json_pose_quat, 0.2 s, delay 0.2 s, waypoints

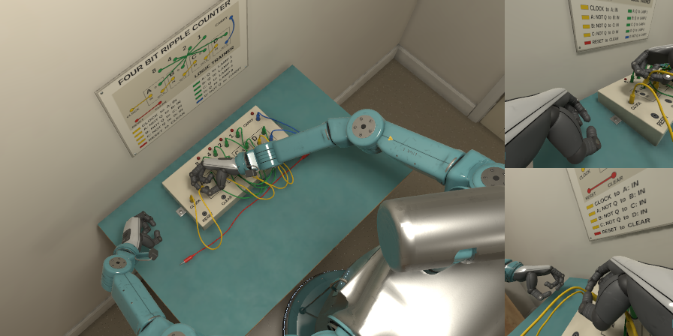R 580 147 109, -12 86 -49, 98 18 6, 0, tips 18 38 105, 20 53 107, 6 45 63. L 592 295 62, -15 -55 -82, -97 26 0, 4, tips 18 -33 106, 18 -61 108, 6 -44 74. Base. Camera 151 345 1387, 27 -26 -93, -69 -73 0
{"right": {"position": [0.580, 0.147, 0.109], "rotation": [0.370, -0.541, -0.672, -0.346], "gripper": 0.000, "thumb": [0.018, 0.038, 0.105], "index": [0.020, 0.053, 0.107], "middle": [0.006, 0.045, 0.063]}, "left": {"position": [0.592, 0.295, 0.062], "rotation": [0.237, 0.580, -0.757, 0.184], "gripper": 0.004, "thumb": [0.018, -0.033, 0.106], "index": [0.018, -0.061, 0.108], "middle": [0.006, -0.044, 0.074]}, "base": [0.000, 0.000, 0.000]}

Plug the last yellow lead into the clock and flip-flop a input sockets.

{"right": {"position": [0.581, 0.146, 0.109], "rotation": [0.364, -0.545, -0.670, -0.347], "thumb": [0.018, 0.042, 0.103], "index": [0.020, 0.049, 0.104]}, "left": {"position": [0.593, 0.295, 0.062], "rotation": [0.232, 0.585, -0.756, 0.180], "thumb": [0.017, -0.034, 0.105], "index": [0.018, -0.060, 0.108], "middle": [0.006, -0.043, 0.074]}}
